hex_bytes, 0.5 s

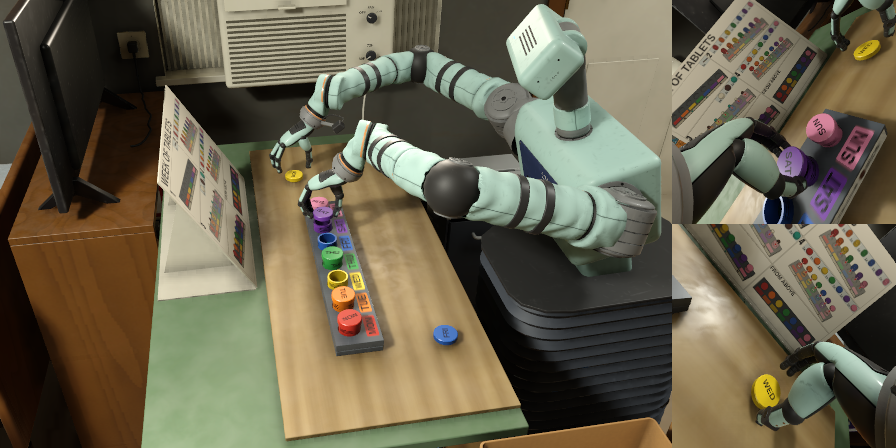R -109 825 1418, 0 100 0, -97 0 -25, 58, tips 12 4 105, 18 74 105, 3 75 105. L -35 795 1177, 0 100 0, 100 0 -10, 37, tips 13 -14 104, 18 -63 105, 3 -63 105. Base. Camera 871, -1 57 82, 100 1 0

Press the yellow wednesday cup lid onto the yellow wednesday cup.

8008008008008008004698008008008008008008008008007F67ED8C1800800800BE180377E7E37F78577E78048337F7800800800
